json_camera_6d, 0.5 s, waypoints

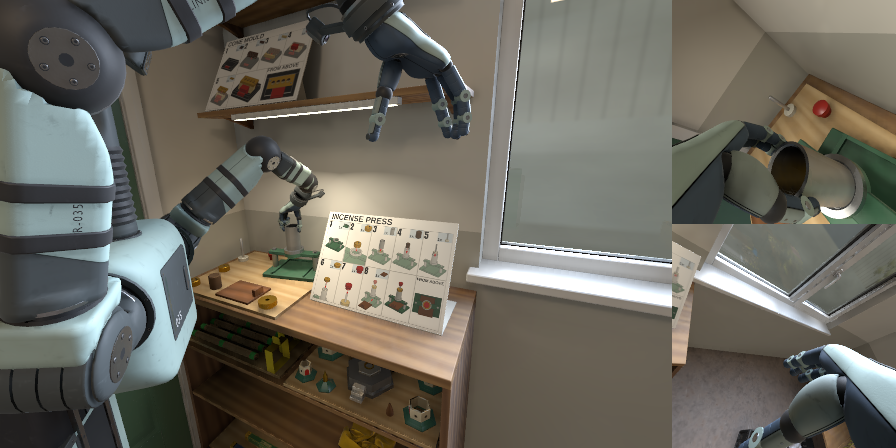R 91 -109 368, 4 96 26, 97 -10 21, 81, tips 13 -10 103, 18 89 104, 3 90 105, -11 90 102. L -166 17 1170, 5 97 25, 86 9 -49, 52, tips 13 -6 104, 20 -71 106, 5 -70 105, -9 -34 55. Base. Camera 507, -5 -96 -26
{"right": {"position": [0.091, -0.109, 0.368], "rotation": [-0.230, -0.247, 0.941, 0.972, -0.101, 0.211], "gripper": 0.081, "thumb": [0.013, -0.010, 0.103], "index": [0.018, 0.089, 0.104], "middle": [0.003, 0.090, 0.105], "ring": [-0.011, 0.090, 0.102]}, "left": {"position": [-0.166, 0.017, 1.170], "rotation": [0.500, -0.242, 0.832, 0.865, 0.087, -0.494], "gripper": 0.052, "thumb": [0.013, -0.006, 0.104], "index": [0.020, -0.071, 0.106], "middle": [0.005, -0.070, 0.105], "ring": [-0.009, -0.034, 0.055]}, "base": [0.000, 0.000, 0.000]}

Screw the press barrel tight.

{"right": {"position": [0.091, -0.109, 0.367], "rotation": [-0.230, -0.248, 0.941, 0.972, -0.102, 0.211], "gripper": 0.081, "thumb": [0.013, -0.010, 0.103], "index": [0.018, 0.089, 0.104], "middle": [0.003, 0.090, 0.105], "ring": [-0.011, 0.090, 0.102]}, "left": {"position": [-0.167, 0.017, 1.170], "rotation": [0.981, -0.094, 0.172, 0.190, 0.239, -0.952], "gripper": 0.033, "thumb": [0.014, -0.027, 0.102], "index": [0.019, -0.060, 0.105], "middle": [0.005, -0.058, 0.103], "ring": [-0.009, -0.034, 0.052]}, "base": [0.000, 0.000, -0.001]}
